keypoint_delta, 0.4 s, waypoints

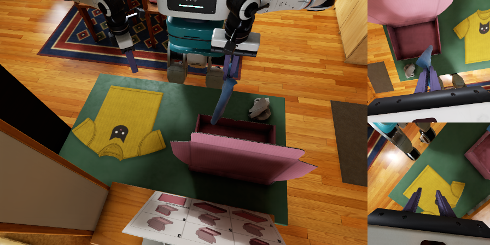R -239 631 626, 0 100 0, 38 0 -93, 48. L 124 562 490, 0 100 1, -98 0 22, 7. Base. Camera 903, -4 87 49, 100 5 0

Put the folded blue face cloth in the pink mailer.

R500500500 L533517384496501498505501497
